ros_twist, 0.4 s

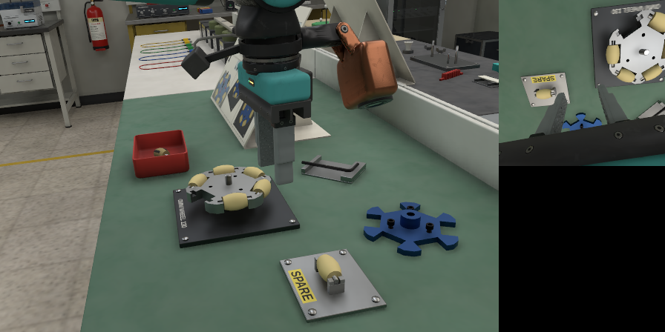R 723 -82 968, 0 1 -100, 21 98 1, 48. Camera 441 -515 1194, 45 80 -40, 85 -52 -6

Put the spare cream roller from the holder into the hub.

twist: {linear: {x: 0.008, y: -0.208, z: -0.041}, angular: {x: 0.00, y: -0.01, z: -0.21}}
gripper: {position: 0.048}
